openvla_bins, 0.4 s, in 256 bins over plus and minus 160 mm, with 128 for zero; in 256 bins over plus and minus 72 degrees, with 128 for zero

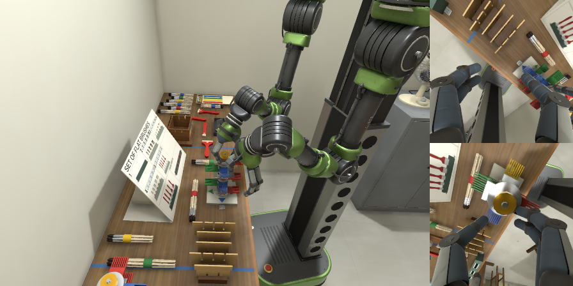R 46 56 918, -4 81 59, 86 -27 43, 46, tips 0 -31 145, 12 33 147, -12 30 146. L 79 123 767, -13 81 57, -61 -52 60, 69, tips 0 43 145, 12 -42 147, -12 -42 147. Base. Camera 808, 4 -81 -59

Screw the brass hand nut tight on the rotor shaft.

118 118 142 128 128 128 80 128 133 128 128 135 128 128 125 128 128 129 128 128 128 128 140 128 128 128 128 128 128 128 128 128 128 129 128
